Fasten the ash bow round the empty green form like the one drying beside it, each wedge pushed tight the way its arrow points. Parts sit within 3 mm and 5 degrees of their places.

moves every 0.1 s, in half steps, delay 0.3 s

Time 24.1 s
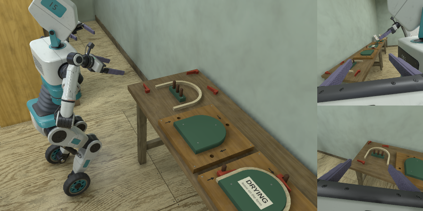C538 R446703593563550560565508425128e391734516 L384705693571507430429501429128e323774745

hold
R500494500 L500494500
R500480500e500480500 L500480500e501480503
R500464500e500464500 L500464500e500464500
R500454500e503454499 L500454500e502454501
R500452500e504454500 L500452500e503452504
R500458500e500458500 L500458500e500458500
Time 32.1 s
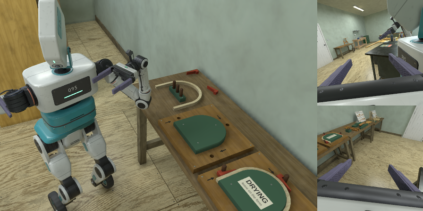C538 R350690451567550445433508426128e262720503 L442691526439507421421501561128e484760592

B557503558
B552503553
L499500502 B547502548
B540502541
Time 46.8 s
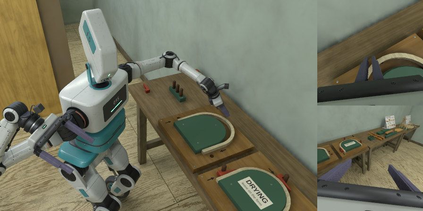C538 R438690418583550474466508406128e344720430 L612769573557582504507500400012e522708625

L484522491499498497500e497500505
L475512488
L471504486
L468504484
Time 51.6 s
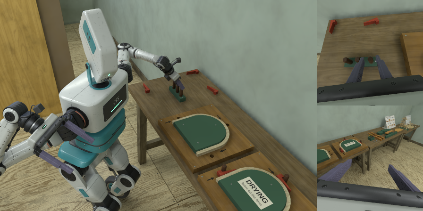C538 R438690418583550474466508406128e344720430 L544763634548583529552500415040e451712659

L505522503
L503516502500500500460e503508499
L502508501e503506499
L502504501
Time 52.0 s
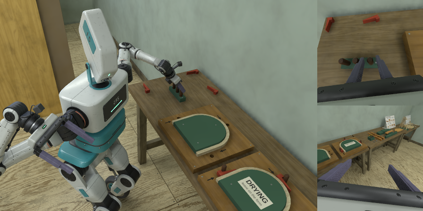C538 R438690418583550474466508406128e344720430 L546770636548583529552500415040e452711659

hold
hold
hold
hold
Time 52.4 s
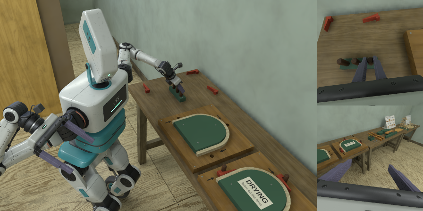C538 R438690418583550474466508406128e344720430 L547772636548583529552500415021e453712659

hold
L500492500
L500482500
L500470500
L502462497
L510454487501504498500
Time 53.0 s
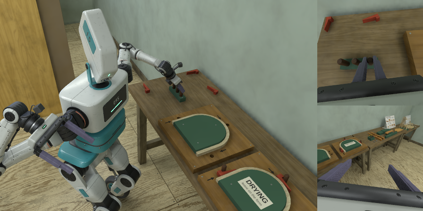C538 R438690418583550474466508406128e344720430 L547770636548583529552500415020e453712659

L521450475501508498500
L532452454500512500500e557502500
L540456435500516500500
L543462419500518500500
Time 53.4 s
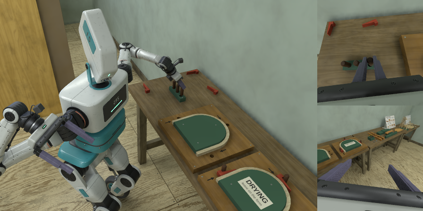C538 R438690418583550474466508406128e344720430 L548762634549583528550500414020e454712659

L542470407500518500500
L542476400500520500500
L538480398500520500500
L535484396500520500500
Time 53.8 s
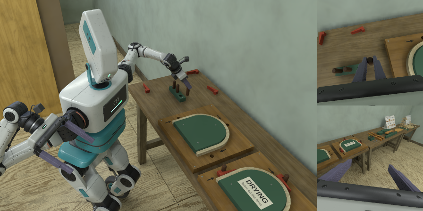C538 R438690418583550474466508406128e344720429 L556752619551583522540500408020e469711659

L533488395500520500500
L531490394498520499500
L531490394498520499500e575478448
L530492393498520499500e572476444
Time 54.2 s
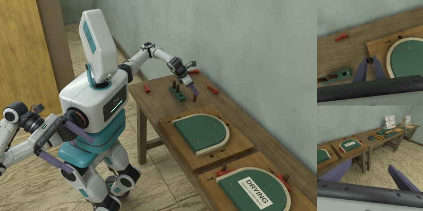C538 R438690418583550474466508406128e344720429 L564749599553583516527500404020e490707652

L528492392498520499500e569482438
L526498391500522500500
L525498393500522500500
L523500392498520499500
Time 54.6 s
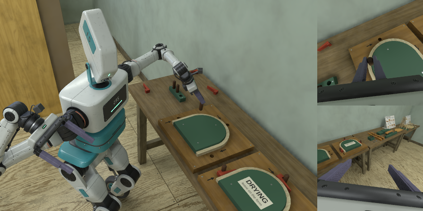C538 R438690418583550474466508406128e344720430 L571747573555583506511500401020e508703641

L523502392498520499500
L522504391498520499500
L519506392498520499500
L517510391499520497500e532496426
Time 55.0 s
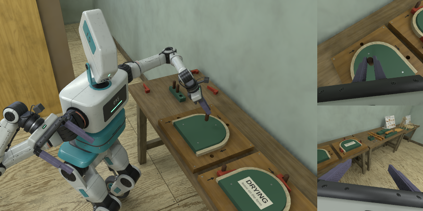C538 R438690418583550474466508406128e344720429 L576746552555583499497500400020e521701625

L515516394499520497500e526498428
L510520400498520499500
L506526407500518500500
L501528423500516500500
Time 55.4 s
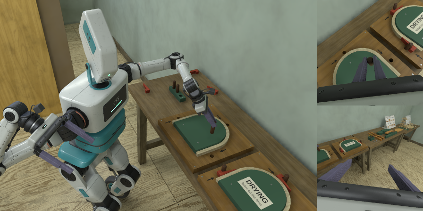C538 R438690418583550474466508406128e344720430 L580749525555583489481500402020e530700608

L494532440498514499500
L493530459498512499500
L490528472500508500500
L492522482500506500500
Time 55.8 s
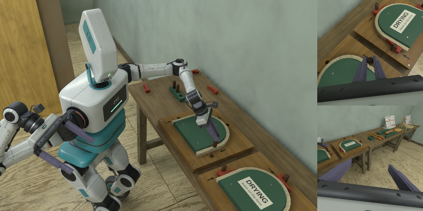C538 R438690418583550474466508406128e344720430 L581754506552583483468500405020e534702593

L492516489
L496508495
hold
L502500501500502500500
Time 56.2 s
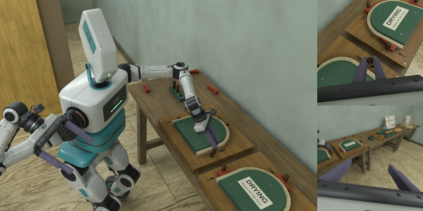C538 R438690418583550474466508406128e344720430 L579760500552583479463500407020e535705589

hold
hold
L497504501
L495508502
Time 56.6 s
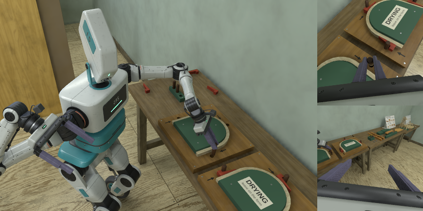C538 R438690418583550474466508406128e344720430 L579761500551583479462500408020e535705589

L496514503
L497516501
L497518501498500499500
L498518499
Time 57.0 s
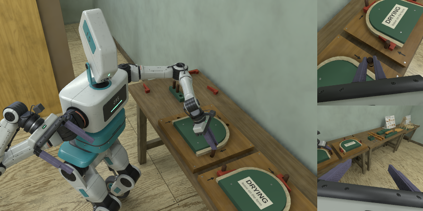C538 R438690418583550474466508406128e344720430 L578762500551583479462500408020e535706589

L500520500
L501522498
L499528497
L498530499
